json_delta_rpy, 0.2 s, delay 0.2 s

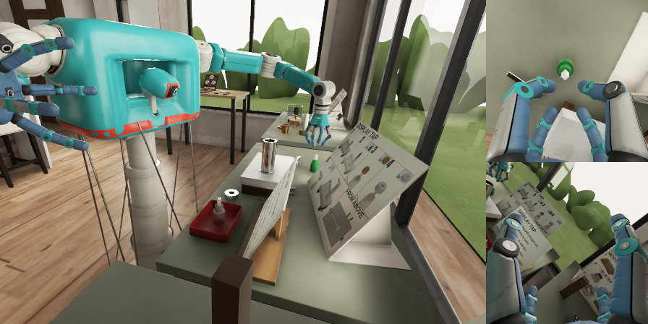R 355 -340 381, 70 71 -7, 71 -70 -4, 126, tips 0 -73 123, 72 0 123, 0 72 123, -72 0 123. L 497 489 139, 2 2 -100, 100 -5 2, 41, tips 0 27 123, 27 0 123, 0 -27 123, -28 0 123. Base. Camera 754 -510 439, -49 79 -38, 84 54 4

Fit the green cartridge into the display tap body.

{"left": {"position": {"x": 0.4, "y": 0.9, "z": -3.8}}}
